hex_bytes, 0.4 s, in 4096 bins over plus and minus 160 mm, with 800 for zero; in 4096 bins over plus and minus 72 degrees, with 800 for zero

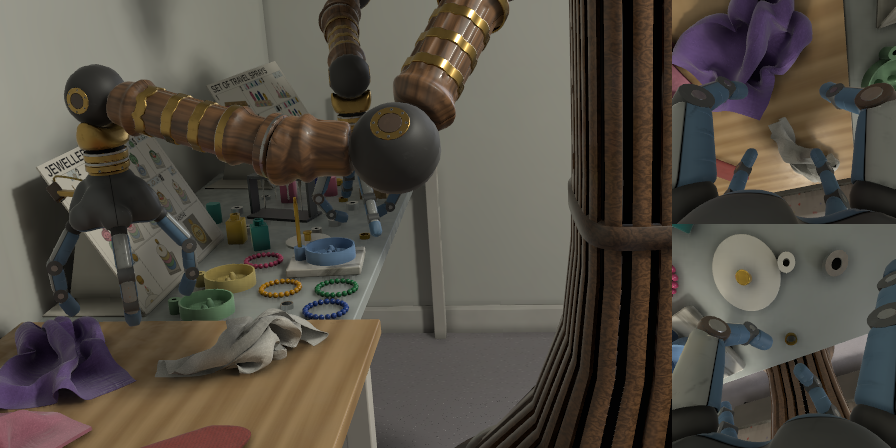R 3 521 1755, 0 100 0, 98 0 18, 49, tips 0 -34 164, 146 0 158, 0 34 164, -146 0 158. L -333 444 1220, 0 100 0, -27 0 96, 137, tips 0 78 179, 78 0 179, 0 -78 179, -78 0 179. Base. Camera 566, -3 29 96, 100 9 0

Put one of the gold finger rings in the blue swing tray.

8688388F68017FC7C3BFB8008008008008008008008008008008008008008008008008008004C0800800800800800800800800800800800800800800800
